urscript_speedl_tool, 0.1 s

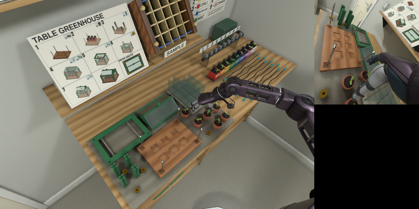R 235 762 544, 0 100 0, -100 0 8, 81, tips 13 -11 103, 20 89 104, 5 90 105, -9 33 60, -18 32 55. Base. Camera 926, 1 80 60, 100 -2 0

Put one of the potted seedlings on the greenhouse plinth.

speedl(in_tool([0.000, 0.000, 0.000, 0.00, 0.00, 0.00]), a=5)
rq_move(0)
set_thumb([0.000, 0.000, 0.000])
set_index([0.000, 0.000, 0.000])
set_middle([0.000, 0.000, 0.000])
set_ring([0.014, -0.007, -0.003])
set_little([0.008, -0.014, 0.001])
set_base([0.000, 0.000, 0.00])
